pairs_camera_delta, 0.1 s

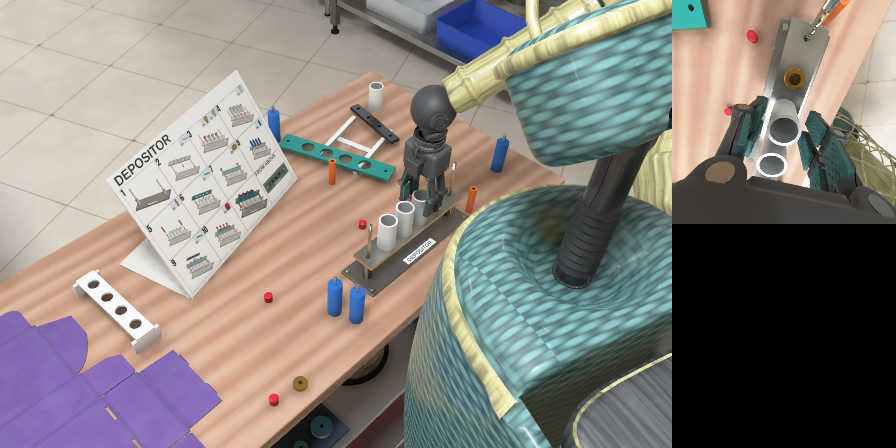R 179 -56 1410, -1 69 72, 71 52 -48, 52. Base. Camera 1106, 2 -69 -72

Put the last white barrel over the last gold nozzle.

position x=+1 y=-9 z=-10 | base forward=+0 left=+0 turn_left=+0.0
